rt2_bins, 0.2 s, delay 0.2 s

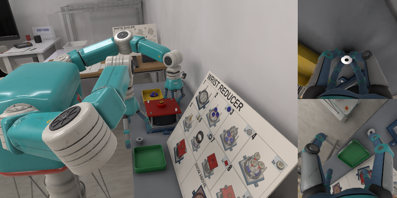R 337 -210 110, -1 1 -100, 100 -4 -1, 121, tips 0 -67 123, 67 0 123, 0 67 123, -67 0 124. L 560 138 17, 0 0 -100, 100 -4 0, 20, tips 0 14 122, 17 0 122, 0 -19 123, -17 0 122. Base. Camera 363 -820 510, 7 90 -43, 99 -11 -8

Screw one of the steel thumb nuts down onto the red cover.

0 128 128 128 128 128 128 10 128 128 128 128 128 128 128 128 128 128 128 128 122 124 150 128 129 147 245 128 129 129 128 128 128 128 128 128 128 128 128 128 128 128
